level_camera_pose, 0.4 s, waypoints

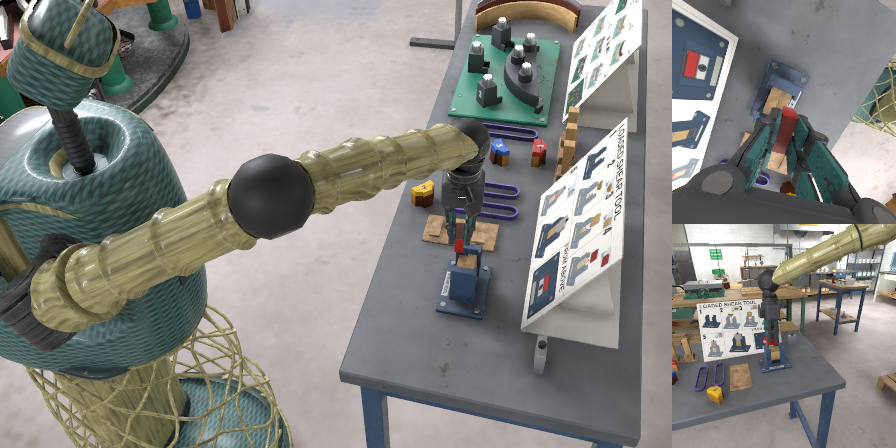R 169 1057 1030, -1 100 -1, -99 -1 17, 18. Camera 1230, -6 70 71, 100 8 0
R542764507499600499401499517018

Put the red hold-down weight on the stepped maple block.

R548768502500600499405500530001
